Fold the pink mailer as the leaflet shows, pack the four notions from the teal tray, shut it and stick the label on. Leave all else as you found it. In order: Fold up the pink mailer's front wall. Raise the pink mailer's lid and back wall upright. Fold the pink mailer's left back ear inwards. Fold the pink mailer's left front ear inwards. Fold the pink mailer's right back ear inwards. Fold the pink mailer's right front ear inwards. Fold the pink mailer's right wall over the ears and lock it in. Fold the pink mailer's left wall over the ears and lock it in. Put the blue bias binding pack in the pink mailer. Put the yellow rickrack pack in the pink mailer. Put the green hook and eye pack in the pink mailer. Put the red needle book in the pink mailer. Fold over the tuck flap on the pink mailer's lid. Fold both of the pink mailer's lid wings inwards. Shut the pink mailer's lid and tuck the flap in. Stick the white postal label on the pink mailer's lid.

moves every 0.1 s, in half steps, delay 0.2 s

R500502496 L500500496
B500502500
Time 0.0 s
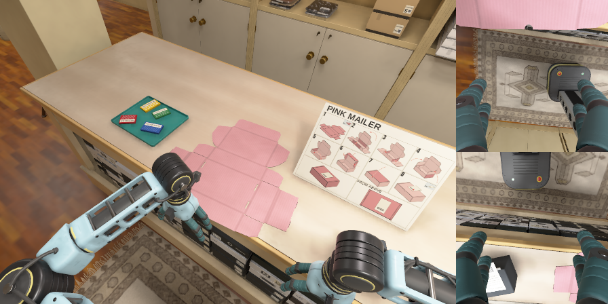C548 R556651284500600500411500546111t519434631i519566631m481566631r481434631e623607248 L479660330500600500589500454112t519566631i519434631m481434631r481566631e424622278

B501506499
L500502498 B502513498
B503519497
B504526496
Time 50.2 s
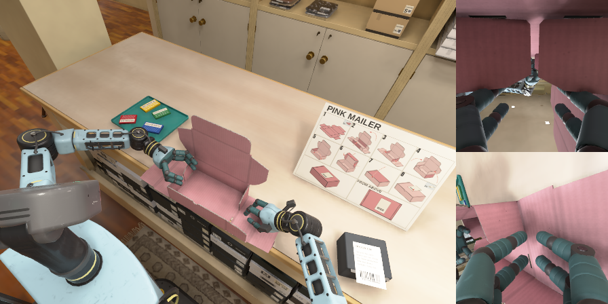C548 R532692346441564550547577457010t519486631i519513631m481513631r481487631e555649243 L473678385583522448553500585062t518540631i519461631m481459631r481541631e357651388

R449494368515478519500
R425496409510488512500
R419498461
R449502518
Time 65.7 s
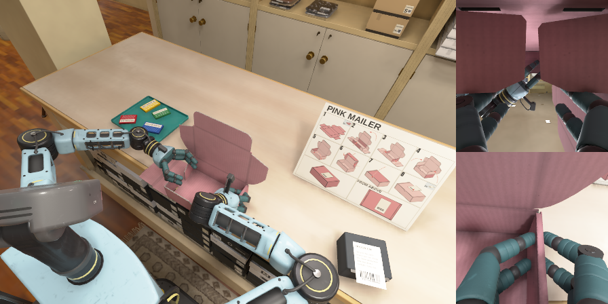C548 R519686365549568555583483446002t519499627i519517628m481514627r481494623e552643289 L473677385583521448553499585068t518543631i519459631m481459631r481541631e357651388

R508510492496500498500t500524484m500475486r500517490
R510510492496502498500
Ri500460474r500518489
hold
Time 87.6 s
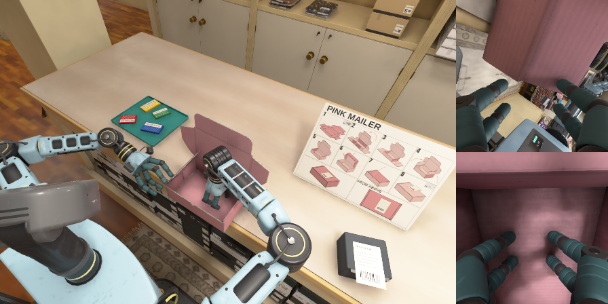C548 R501696369500600500443500418039t519472631i519527631m481527631r481473631e542642305 L453674371575547453557418508061t519539631i519462631m481462631r481538631e340649374

L414524555493484476500e451450424
L410530561497486476500t499499501e462466435
Ri500502501m500504501 L412540565507498484500
Ri500503501 L418546565516508495500
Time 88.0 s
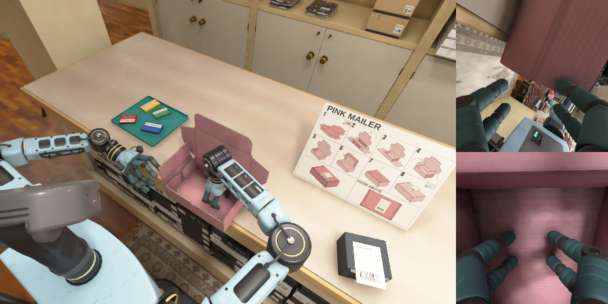C548 R501696369500600500443500418039t519471631i519527631m481527631r481472631e542642305 L441677380583536458545412515060t519538631i519462631m481462631r481538631e332642363

L438538562526508501500
Rt499500500 L462526559530504501500t500500499
Rt499500500m500504501 L484514563534498497500
Rt499500500 L499508574534496495500
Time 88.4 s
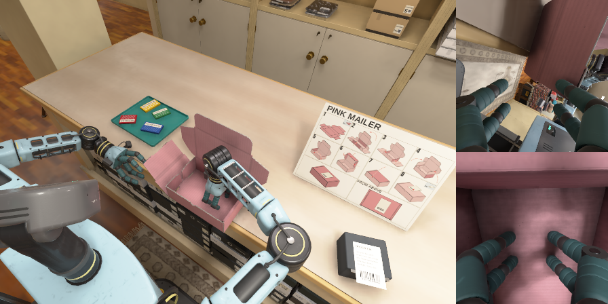C548 R501696369500600500443500418039t519472631i519527631m481527631r481473631e542642305 L428684391583539460543410503059t518538632i519462631m481462631r481538631e331641361

Rt501500500i500503501r500499501 L515506587534494495500
Rt501500500m500505501 L526506599532492495500
L540504610532492495500
Ri500503501r500498501 L548502610532492495500
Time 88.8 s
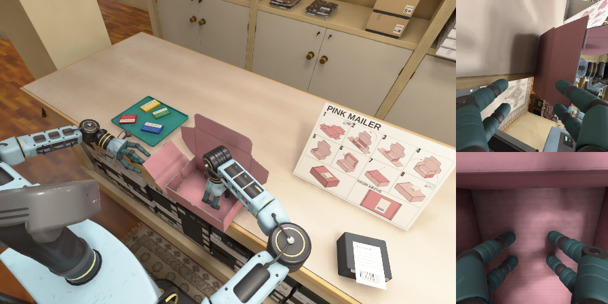C548 R501696369500600500443500418039t519472631i519528631m481528631r481473631e542642305 L430685406586543471540410485059t518538631i519462631m481462631r481538631e334645366

L537502577524494497500
Ri500503501 L521502539
Ri500503501r500497501 L508500508504496498500
L502500500
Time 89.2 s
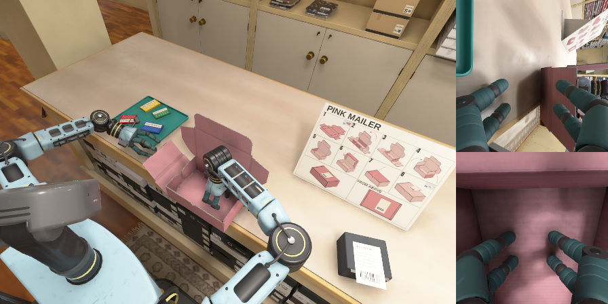C548 R501696369500600500443500418040t519472631i519528631m481528631r481473631e542642304 L436685421587545480539412473059t518538631i519462631m481462631r481538631e339650374

Rt499500501
Rr500496501 L504502496500500500500
L523502485498502500500
L543502474496504498500
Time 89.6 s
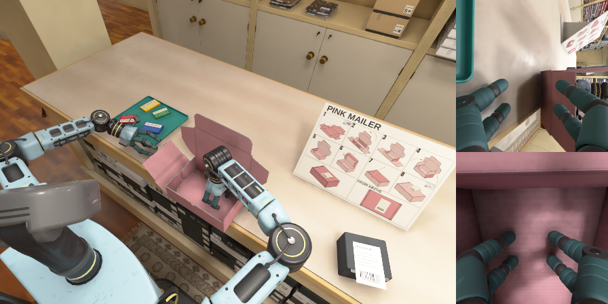C548 R501696369500600500443500418040t519472631i519528631m481528631r481473631e542642304 L436685421588544481539412473059t518538631i519462631m481462631r481538631e339650374

L553496466494506494500
L553486464492506492500
Rr500496500 L547472466490504492500
L545462468490502492500
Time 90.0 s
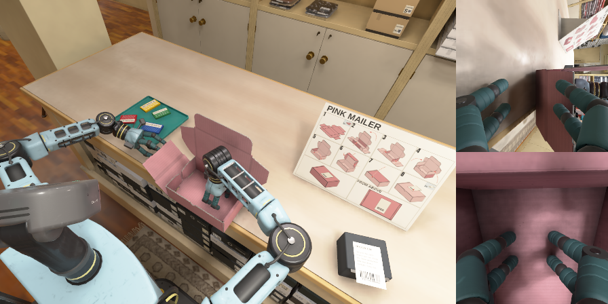C548 R501696369500600500443501418040t518472631i519528631m481528631r481473631e542642304 L444684416588541477535410475059t518538631i519462631m481462631r481538631e341652376

L547460468494502492500
L549466466496500494500
L551472462498500496500
Rr500502500 L553476462498500496500
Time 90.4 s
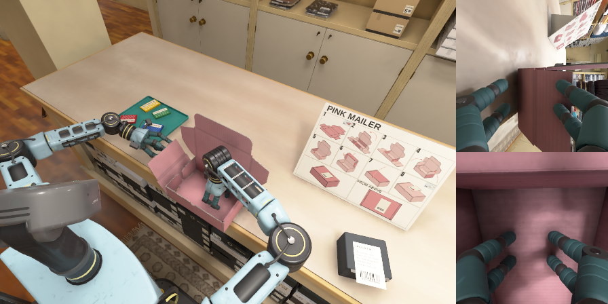C548 R501696369501600500443501418040t518472631i519528631m481528631r481470631e542642304 L452677411590536474531407479059t518538631i519462631m481462631r481538631e343653378

Rt500500499 L555480460498500496500
L555484462498500496500
Rr500502500 L539492473r500501500
Rr500503500 L521498485
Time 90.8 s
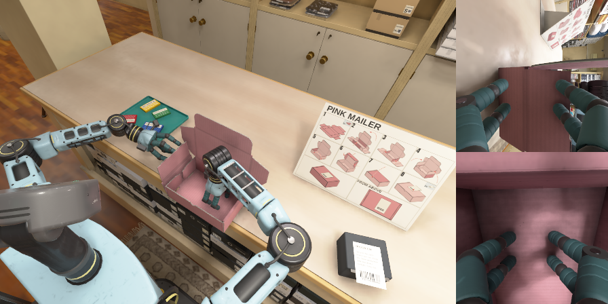C548 R501696369500600500443500418040t518472631i519528631m481528631r481470631e542642305 L462673404590534474529406480059t518538631i519462631m481462631r481537631e346654380

hold
hold
Rt500500501m500504502r500503500
Rr500504500 L504502498r500501500
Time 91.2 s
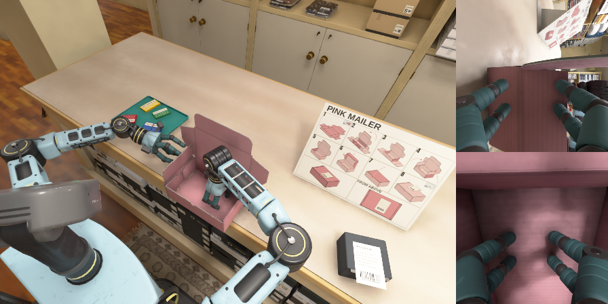C548 R501696369500600500443500418040t518472631i519528631m481528631r481470631e542642304 L464673402591533474528406480059t518538631i519462631m481462631r481538631e347655381

L520500487502500502500e508496508
Rr500504500 L535498475506498506500e521494517
Rm500504501 L537500471513492514500
L527500477523486521500r500502500
Rr500501500 L515498483529480523500
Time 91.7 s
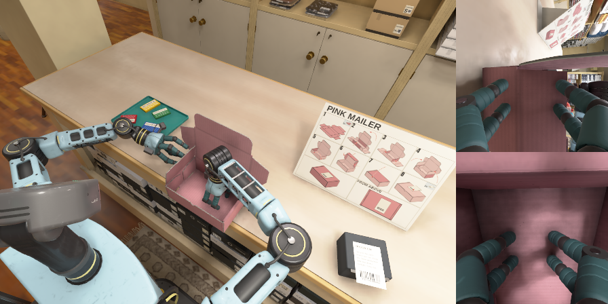C548 R501696369500600500443500418040t518472631i519528631m481528631r481474631e542642304 L469673399590537476532408478059t518538631i519462631m481462631r481538631e349654383

Ri500502501 L510498486531478523500
Rr500499500 L508500486533478521500
L510502486535480521500
L510504486535480521500
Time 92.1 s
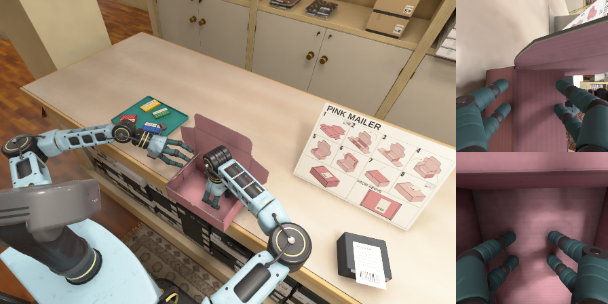C548 R501696369500600500443500418040t518472631i519528631m481528631r481474631e542642304 L470672397585552495547419467059t518538631i519462631m481462631r481539631e349651383

L512506486537480521500
Rr500499500 L512508488537482523500r500500501
L512512488537484523500
Rr500498500 L514514489535486525500r500499500
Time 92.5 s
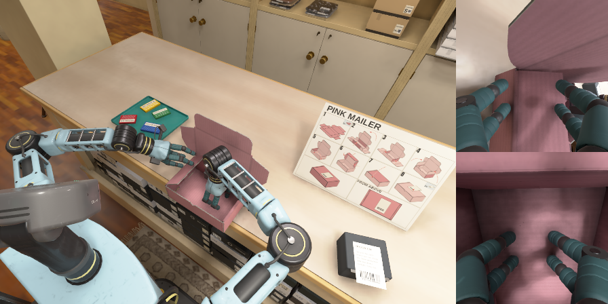C548 R501696369500600500443500418040t518472631i519528631m481528631r481473631e542642305 L472673395577561517561434457059t518538631i519462631m481462631r481540631e354650387

L512516488535488525500t500495500i500505500m500505500r500496500
L510518490527492521500
L506522492519496517500t500495500i500505500m500505500r500495500
L504522494515498515500t500495500i500505500m500499500
